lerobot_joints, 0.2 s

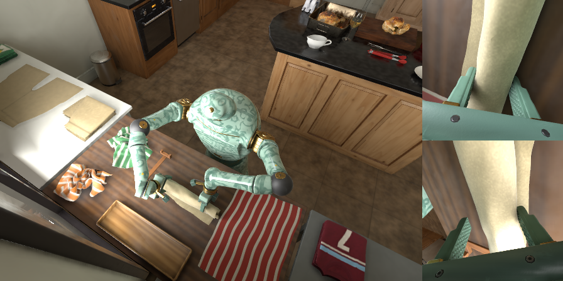R joints 134 14 -125 71 -75 120 -88, 539 -112 845, -57 1 -82, 82 1 -57, 68. L joints 142 32 -116 123 -118 80 -24, 535 118 829, 35 0 -94, -94 3 -35, 47. Torso joints 115. Base. Camera 857 311 1920, -51 -27 -81, -49 87 2
{"right_j1.pos": 133.9, "right_j2.pos": 14.0, "right_j3.pos": -125.1, "right_j4.pos": 70.9, "right_j5.pos": -74.6, "right_j6.pos": 119.6, "right_j7.pos": -88.4, "right_grip.pos": 62, "left_j1.pos": 141.8, "left_j2.pos": 32.0, "left_j3.pos": -116.5, "left_j4.pos": 123.5, "left_j5.pos": -117.6, "left_j6.pos": 79.9, "left_j7.pos": -23.8, "left_grip.pos": 43, "t1.pos": 114.8, "forward.pos": 0.0, "left.pos": 0.0, "turn_left.pos": 0.0}

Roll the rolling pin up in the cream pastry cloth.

{"right_j1.pos": 136.5, "right_j2.pos": 17.0, "right_j3.pos": -122.7, "right_j4.pos": 77.0, "right_j5.pos": -75.7, "right_j6.pos": 111.8, "right_j7.pos": -80.6, "right_grip.pos": 71, "left_j1.pos": 140.5, "left_j2.pos": 31.1, "left_j3.pos": -115.5, "left_j4.pos": 116.6, "left_j5.pos": -108.3, "left_j6.pos": 81.9, "left_j7.pos": -33.2, "left_grip.pos": 34, "t1.pos": 114.8, "forward.pos": -0.1, "left.pos": 0.0, "turn_left.pos": 0.0}
